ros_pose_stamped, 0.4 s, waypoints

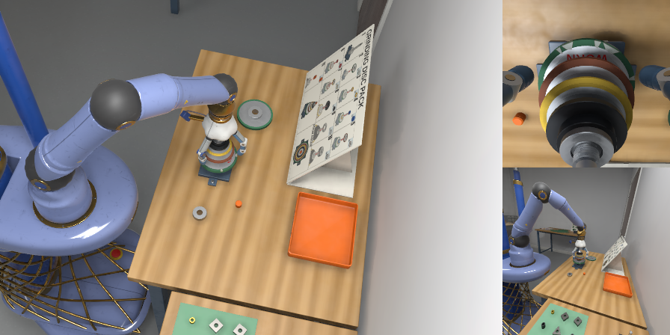R 411 238 95, -1 0 -100, 49 87 -1, 105, tips 0 -60 147, 52 30 146, -53 30 147. Base. Camera 559 -595 1402, -3 52 -86, 98 19 8
pose: {position: {x: 0.4106, y: 0.2381, z: 0.0946}, orientation: {x: -0.254, y: -0.967, z: 0.002, w: 0.003}}
gripper: {position: 0.1046}
thumb: {thumb_x: 0.0000, thumb_y: -0.0599, thumb_z: 0.1465}
index: {index_x: 0.0522, index_y: 0.0301, index_z: 0.1464}
middle: {middle_x: -0.0527, middle_y: 0.0302, middle_z: 0.1465}
base: {forward: 0.0000, left: 0.0000, turn_left: 0.000}

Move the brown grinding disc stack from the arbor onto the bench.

pose: {position: {x: 0.4101, y: 0.2379, z: 0.0885}, orientation: {x: -0.253, y: -0.967, z: 0.001, w: 0.003}}
gripper: {position: 0.1042}
index: {index_x: 0.0518, index_y: 0.0300, index_z: 0.1464}
middle: {middle_x: -0.0525, middle_y: 0.0303, middle_z: 0.1460}
